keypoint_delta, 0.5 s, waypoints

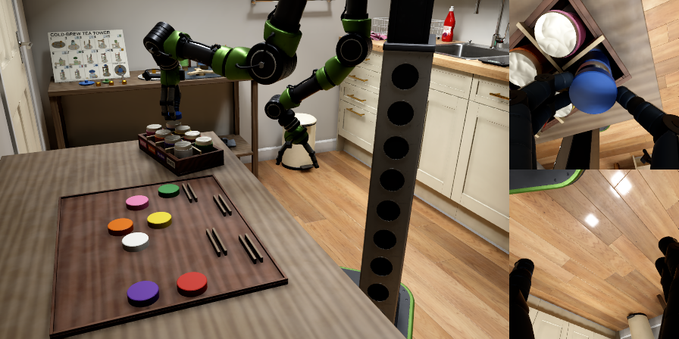R 160 648 1593, 7 99 14, -93 2 36, 126, tips 0 -75 146, 12 74 147, -12 74 147. L -254 382 1351, -1 100 -4, 13 4 99, 41, tips 0 29 144, 12 -28 146, -12 -30 146. Base. Camera 1308, 0 39 92, 100 0 0

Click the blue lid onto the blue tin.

R500500500500500500500500500i500500500m500500500 L499501499499498484503500515t500476493i500522493m500522494 B500500500
